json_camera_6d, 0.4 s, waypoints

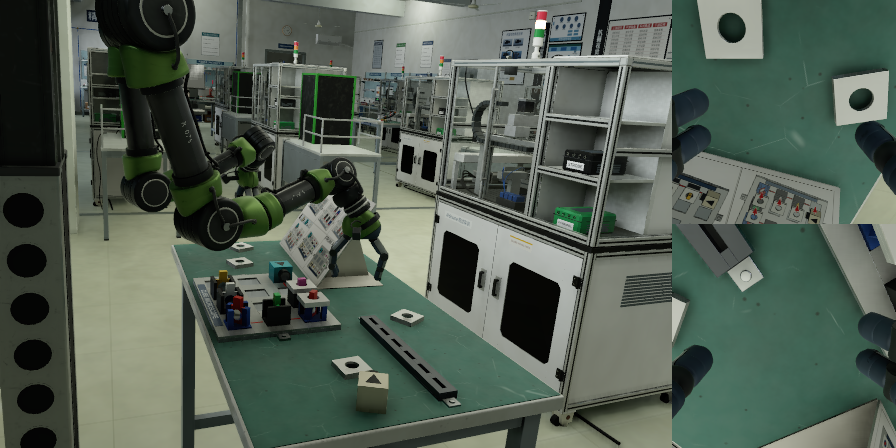R 49 114 1340, -9 96 25, -99 -11 8, 84, tips 0 -51 145, 12 50 147, -12 50 147. L -271 -28 1697, -7 97 24, -53 -24 82, 85, tips 0 51 146, 12 -51 146, -12 -51 147. Base. Camera 530, 7 -97 -24
{"right": {"position": [0.049, 0.114, 1.340], "rotation": [-0.101, 0.239, -0.966, -0.991, -0.114, 0.075], "gripper": 0.084, "thumb": [0.000, -0.051, 0.145], "index": [0.012, 0.050, 0.147], "middle": [-0.012, 0.050, 0.147]}, "left": {"position": [-0.271, -0.028, 1.697], "rotation": [-0.847, 0.073, -0.526, -0.527, -0.240, 0.816], "gripper": 0.085, "thumb": [0.000, 0.051, 0.146], "index": [0.012, -0.051, 0.146], "middle": [-0.012, -0.051, 0.147]}, "base": [0.000, 0.000, 0.000]}

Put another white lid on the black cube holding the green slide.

{"right": {"position": [0.159, 0.149, 1.335], "rotation": [-0.549, 0.163, -0.820, -0.832, -0.202, 0.517], "gripper": 0.085, "thumb": [0.000, -0.051, 0.146], "index": [0.012, 0.051, 0.147], "middle": [-0.012, 0.050, 0.147]}, "left": {"position": [-0.271, -0.028, 1.697], "rotation": [-0.847, 0.072, -0.526, -0.527, -0.240, 0.815], "gripper": 0.085, "thumb": [0.000, 0.051, 0.146], "index": [0.012, -0.050, 0.147], "middle": [-0.012, -0.050, 0.147]}, "base": [0.000, 0.000, 0.000]}
